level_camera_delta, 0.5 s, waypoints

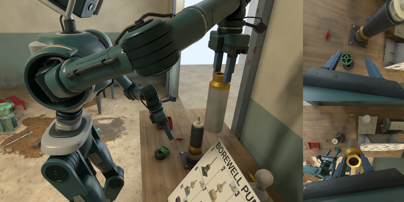R 207 183 551, 0 100 0, 31 0 -95, 40. L 83 513 730, 45 88 -15, 5 -19 -98, 72. Base. Camera 633, 0 44 90, 100 -1 0

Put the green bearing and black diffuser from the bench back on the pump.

R499496500500500500461 L485548500505457522500 B500500500
